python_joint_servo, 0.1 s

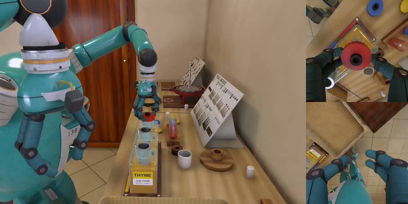R joints 73 121 -38 116 122 -100 155, 303 -430 337, 0 -1 -100, -64 -77 0, 32, tips 0 -25 145, 12 24 146, -12 24 146. L joints 124 56 -99 113 -70 71 119, 413 93 193, 0 0 -100, 73 69 0, 49, tips 0 33 145, 12 -33 146, -12 -33 146. Torso joints 461. Base. Camera 461 -728 544, -3 94 -34, 100 3 0
right.servo_j([1.271, 2.115, -0.664, 2.024, 2.127, -1.741, 2.711])
right.gripper.move(0.032)
right.move_thumb(0.000, -0.025, 0.145)
right.move_index(0.012, 0.024, 0.146)
right.move_middle(-0.012, 0.024, 0.146)
left.servo_j([2.156, 0.981, -1.729, 1.967, -1.220, 1.242, 2.072])
left.gripper.move(0.049)
left.move_thumb(0.000, 0.033, 0.145)
left.move_index(0.012, -0.033, 0.146)
left.move_middle(-0.012, -0.033, 0.146)
torso.move(0.461)
base.move(0.000, 0.000, 0.000)

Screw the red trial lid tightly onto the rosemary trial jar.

right.servo_j([1.272, 2.115, -0.663, 2.025, 2.127, -1.742, 2.712])
right.move_thumb(0.000, -0.024, 0.145)
right.move_middle(-0.012, 0.024, 0.147)
left.servo_j([2.113, 0.985, -1.678, 1.967, -1.244, 1.275, 1.701])
left.gripper.move(0.034)
left.move_thumb(0.000, 0.005, 0.137)
left.move_index(0.012, -0.009, 0.139)
left.move_middle(-0.012, -0.010, 0.140)
